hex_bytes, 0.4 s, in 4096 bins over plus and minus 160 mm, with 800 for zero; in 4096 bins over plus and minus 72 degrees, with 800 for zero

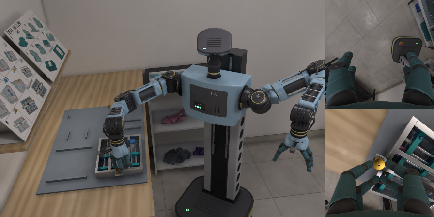R -238 912 1046, 0 100 0, -56 0 83, 23, tips 18 -21 131, 19 19 131, -19 7 127, -19 -8 127. L 469 870 984, 0 100 0, -85 0 53, 112, tips 19 66 131, 19 -66 131, -19 -66 131, -19 66 131. Base. Camera 980, -3 51 86, 100 6 0

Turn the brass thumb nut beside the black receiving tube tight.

8548B67EA80580B250B858027D57F78008228018008AB82D80076482D7FC8017FE800800800000800800800800800800800800800800800800800800800
